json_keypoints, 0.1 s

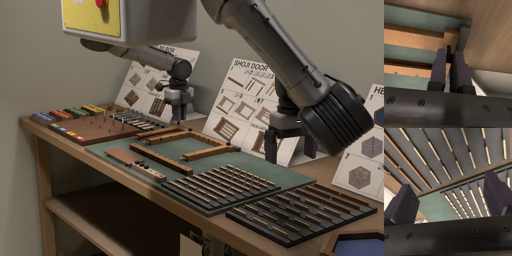R 304 -220 153, 0 0 -100, -96 26 0, 94. L 489 496 68, 0 0 -100, 100 -1 0, 10. Base. Camera -652 -1125 581, 57 78 -27, 80 -59 -1
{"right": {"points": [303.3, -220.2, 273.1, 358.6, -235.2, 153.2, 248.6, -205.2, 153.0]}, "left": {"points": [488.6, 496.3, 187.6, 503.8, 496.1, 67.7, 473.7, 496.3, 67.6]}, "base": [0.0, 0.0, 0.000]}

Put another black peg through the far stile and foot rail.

{"right": {"points": [303.3, -220.3, 273.1, 358.5, -235.4, 153.2, 248.5, -205.4, 153.0]}, "left": {"points": [489.0, 495.9, 181.4, 499.2, 495.7, 61.4, 479.1, 495.8, 61.4]}}
